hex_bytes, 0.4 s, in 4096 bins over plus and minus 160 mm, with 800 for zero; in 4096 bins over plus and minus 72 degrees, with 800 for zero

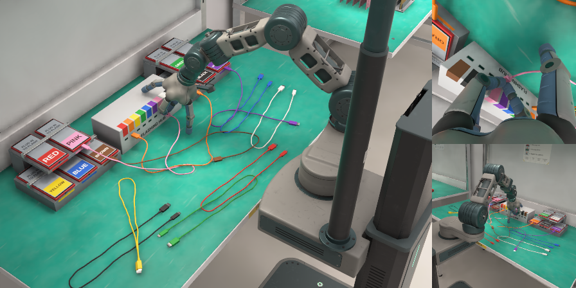R -159 1131 1517, -41 88 22, -55 -5 -83, 0, tips 0 -8 156, 98 0 156, 0 8 157, -97 0 156. Base. Camera 1201, 0 64 77, 100 0 0

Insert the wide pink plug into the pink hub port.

7DA801815800800800FF980084E7AC8008008008007A7773800800800800800800
